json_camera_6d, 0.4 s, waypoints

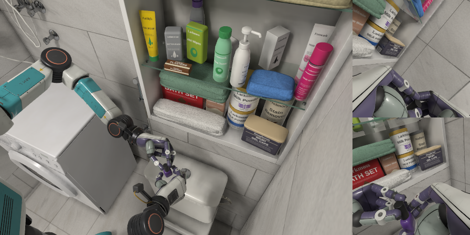R -27 186 787, -24 -23 94, 94 -30 16, 32, tips 15 24 122, 24 71 123, 6 72 123, -9 31 78, -18 32 70. L -34 154 764, 35 84 -41, -94 30 -18, 11, tips 15 -33 122, 24 -58 122, 7 -60 122, -8 -29 64, -17 -31 57. Camera 1755, -6 -62 -78
{"right": {"position": [-0.027, 0.186, 0.787], "rotation": [-0.242, -0.926, -0.291, 0.941, -0.298, 0.164], "gripper": 0.032, "thumb": [0.015, 0.024, 0.122], "index": [0.024, 0.071, 0.123], "middle": [0.006, 0.072, 0.123], "ring": [-0.009, 0.031, 0.078], "little": [-0.018, 0.032, 0.070]}, "left": {"position": [-0.034, 0.154, 0.764], "rotation": [0.024, -0.449, -0.893, -0.938, 0.299, -0.175], "gripper": 0.011, "thumb": [0.015, -0.033, 0.122], "index": [0.024, -0.058, 0.122], "middle": [0.007, -0.060, 0.122], "ring": [-0.008, -0.029, 0.064], "little": [-0.017, -0.031, 0.057]}}

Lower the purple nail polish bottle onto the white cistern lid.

{"right": {"position": [-0.027, 0.187, 0.786], "rotation": [-0.242, -0.926, -0.291, 0.940, -0.298, 0.164], "gripper": 0.021, "thumb": [0.015, 0.029, 0.122], "index": [0.024, 0.064, 0.123], "middle": [0.006, 0.067, 0.123], "ring": [-0.009, 0.031, 0.078], "little": [-0.018, 0.032, 0.070]}, "left": {"position": [-0.034, 0.154, 0.764], "rotation": [0.023, -0.450, -0.893, -0.938, 0.300, -0.175], "gripper": 0.000, "thumb": [0.017, -0.052, 0.114], "index": [0.022, -0.050, 0.120], "middle": [0.006, -0.051, 0.118], "ring": [-0.008, -0.029, 0.063], "little": [-0.017, -0.031, 0.058]}}
